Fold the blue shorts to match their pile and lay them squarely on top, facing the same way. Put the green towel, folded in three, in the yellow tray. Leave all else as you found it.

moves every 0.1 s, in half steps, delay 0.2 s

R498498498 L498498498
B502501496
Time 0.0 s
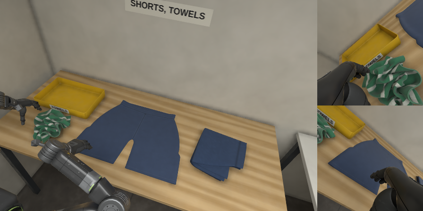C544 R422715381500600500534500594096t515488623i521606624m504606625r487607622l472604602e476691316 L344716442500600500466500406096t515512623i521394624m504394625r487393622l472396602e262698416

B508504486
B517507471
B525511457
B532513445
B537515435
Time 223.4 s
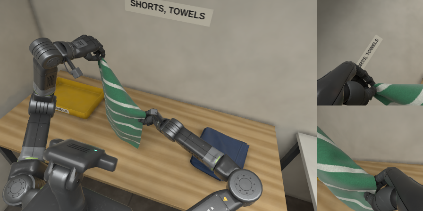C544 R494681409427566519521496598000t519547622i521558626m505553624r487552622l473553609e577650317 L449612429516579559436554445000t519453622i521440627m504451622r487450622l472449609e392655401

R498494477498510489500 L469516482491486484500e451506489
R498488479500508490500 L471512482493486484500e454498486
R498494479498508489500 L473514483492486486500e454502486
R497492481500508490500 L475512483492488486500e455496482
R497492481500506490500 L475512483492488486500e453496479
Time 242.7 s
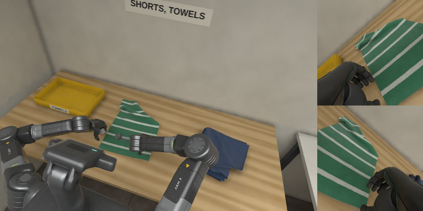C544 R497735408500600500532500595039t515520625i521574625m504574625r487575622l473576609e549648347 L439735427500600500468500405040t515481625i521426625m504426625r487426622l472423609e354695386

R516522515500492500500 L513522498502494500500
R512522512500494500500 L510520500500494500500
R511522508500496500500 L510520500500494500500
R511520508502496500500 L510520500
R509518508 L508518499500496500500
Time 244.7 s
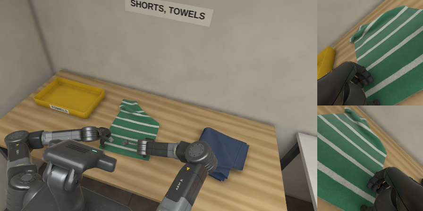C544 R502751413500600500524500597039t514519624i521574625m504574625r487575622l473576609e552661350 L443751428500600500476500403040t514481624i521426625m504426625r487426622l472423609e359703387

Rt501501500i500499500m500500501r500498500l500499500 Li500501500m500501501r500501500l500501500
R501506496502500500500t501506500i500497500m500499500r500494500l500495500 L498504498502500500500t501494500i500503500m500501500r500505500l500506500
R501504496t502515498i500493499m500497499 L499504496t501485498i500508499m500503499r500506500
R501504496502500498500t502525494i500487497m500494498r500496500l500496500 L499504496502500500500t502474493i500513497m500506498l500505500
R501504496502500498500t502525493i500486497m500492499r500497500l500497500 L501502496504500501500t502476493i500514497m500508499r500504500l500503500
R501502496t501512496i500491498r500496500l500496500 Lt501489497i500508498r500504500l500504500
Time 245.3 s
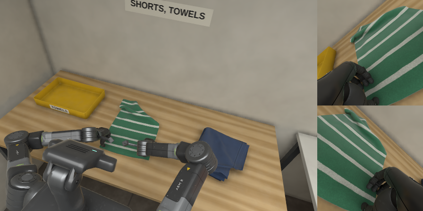C544 R502751413500600501524499597027t516528623i521569625m504571624r487570622l473572609e552661350 L443751428500600501476501403027t515472623i521431625m504428624r487431622l472429609e359703387

Rt500498502i500497501m500497501r500495500l500494500 Lt500503503i500502501r500505500l500505500
Rt499494503i500499501r500495500l500494500 Lt499507503i500500501m500501501r500505500l500505500
Rt499493503i500500501r500496500 Lt499507503l500504500
Rt499493502i500502500m500501500r500499500l499500500 L500500498t499507502i500498500m500499501r501500500l501500500
Rt499490503i500505501m500503501r500504500l499505500 Lt499510502i500495501m500497501r500495500l500495500
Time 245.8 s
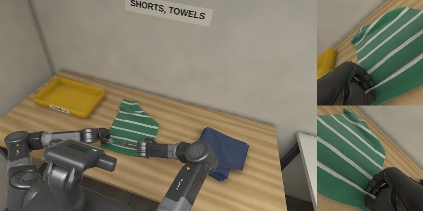C544 R502751413501600503524497597008t516540621i521561624m504564624r487563622l473564609e552661350 L443751428500600503476503403009t516461621i521439624m504435624r487438622l472436609e359704387

Rt499488502i500508501m500505501r500507500l500508500 Lt499512502i500493501m500496501r500493500l500492500
Rt500489502i500508501r500507500 Lt500511502i500493501m500495501r500494500
R503502496500500500500t500490502i500506501m500504501 Lt500509502i500494501m500496501
Ri500503501m500501501r500499500l500499500 Lt500506502i500498501m500499501r500501500l500501500
R501504496t500497501i500502501m500502501 Lt500503501i500498500m500499500
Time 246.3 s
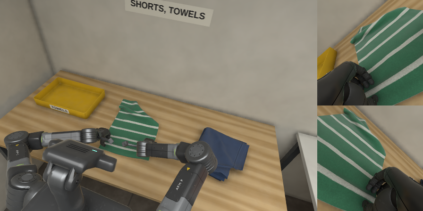C544 R502751413501600503524497597025t515529623i521568625m504568625r487569622l473571609e552661350 L443751428500600503476503403025t515472623i521432625m504432625r488431622l472429609e359703387

Rt500504499i500498499m500499500r500495500l500495500 Lt501496500i500502500m500501500r500505500l500505500
Rt501509498i500496499m500498499 Lt501491498i500505499m500502499l500505500
Rt501512497i500494498m500497499 Lt501489497i500506499m500503499r500503500
Rt502518495i500491498m500496499 Lt502483495i500509498m500505499r500502500
Rt502519493i500490497m500495499r500499500
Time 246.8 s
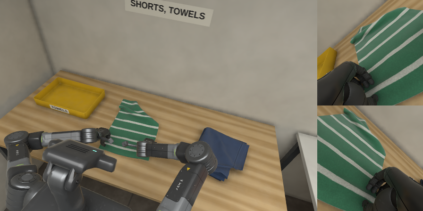C544 R502751413501600503524497597018t516534622i521566624m504567624r487565622l473566610e552661350 L443751427500600503476503403017t515466623i521435625m504433624r488436622l472434609e359704387

Rt502516494i499491498m500494499r500498500l500499500 Lt501490496i500506498m500504499r500502500l500502500
Ri499492498m500495499r500498500l500498500 Lt500493497i500506498m500504499r500503500l500503500
Rt501509497r500497500l500497500 Lt500495499i500505499m500503500
Rt501510496m500497499r500497500l500497500 Lt501490496i500508498m500504500
Rt501508497i500492498m500497500l500497500 Lr500501500l500501500
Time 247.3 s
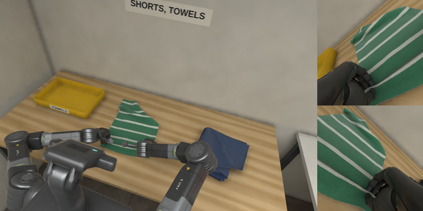C544 R502751413501600503524497597002t516545620i520561624m504562623r487562622l473565609e552662350 L443751428500600503476503403003t517457620i521439624m504438623r488439622l472437609e359704387

Rt501513494i500489497m500495499r500498500 L500500498t501485493i499511496m500505498r500502500l500502500
Rt502514494i500488497 Lt501485494
Rt503522488i499484494m501493497l500499500 Lt503477488i499516494m501507497
Rt503523488i499483494r500499500l500498500 Li499517494r500501500l500501500
Rt503525486i499482493m500492497 Lt503475486i499519493m500508497r500501500
Rt504526485i500481492m500492497r500498500 Lr500501500l500501500
Ri500480492l500499500 Lt504474485i500520492m500508497r500502500l501502500
Rt504526485m501492497 L500500500500498500500m501508497
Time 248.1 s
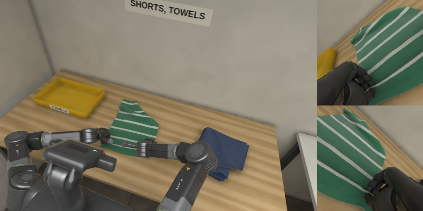C544 R502751413501600503524497597000t516546621i520561624m504559624r487557622l473559609e552662350 L443751427500600503475503403000t516455621i519439624m504441623r488442622l472440609e359704387

Rl500499500
Rm500491497r500499500 Li500521492m501509497l500501500
Ri499479492l500499500 Lt504473485
Rt504527484 Lr500501500
Rt504527484 Lt503472484i498521491m500509496l500501500
Ri501478492m501491496r500499500l500499500 Li498522491r500502500
Rt505528484
hold
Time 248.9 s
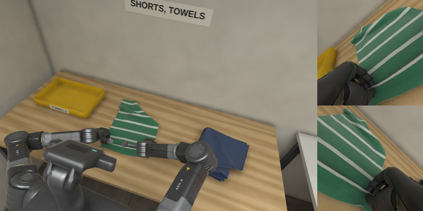C544 R502751413501600503524497597000t515545621i519561625m504558624r487556622l473558609e552662350 L443751428501600503476503403000t517455621i521439625m504442624r488445622l473443609e359704387

Ri499478491m500491496r500499500l500499500 Lt503472484m500510496l500501500
Rm500490496
hold
Rt504528484
Rr500499500
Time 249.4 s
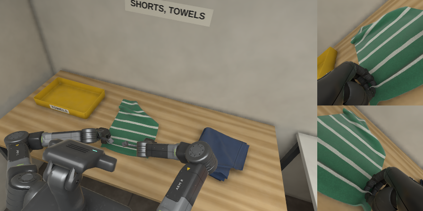C544 R502751413501600503524497597000t516547621i525559625m504558625r487554622l473556609e552661350 L443751428501600503476503403000t517454621i525440625m504442625r488446622l473444609e359704387

R501500496l500499500 L500498498
R501496496i495479491 L500494498
R501490496t504528483m501489495 L500488498
R501484496502500500500 L499482496r500501500
R501480496 L499480496
R501478496 L501478496
R501476496 L501476496502500498500
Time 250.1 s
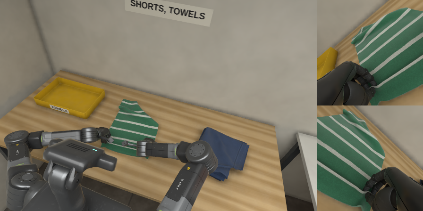C544 R502749413501600503524497597000t516547621i526559625m504559625r487554622l473555609e552661349 L443749428500600503476503403000t517454621i525440625m504442625r488446622l473444609e358703387

R501474496e499480496 L501472496e497484504
R501472496502500498500e499476494 L501470496502500500500
R501470496e499476494 L501468496502500500500
R501466494502500500500 L501466494
R501462492502500500500 L499460494502500500500
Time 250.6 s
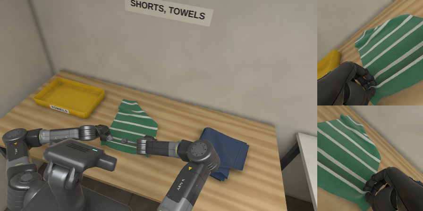C544 R502743413501600504524496597000t516547621i526559625m504559625r487554622l473555609e553656348 L443743427501600504476504403000t517454621i525440625m504442625r488447622l473444609e358700387

R500456490504500499500 L501456492504502501500
R500452490 L502454490504502499500
R500450488 L500452490
R501448486502502500500e503468482 L500446490502500498500i495521491
R501444484504502499500e500460480 L502442486504502501500
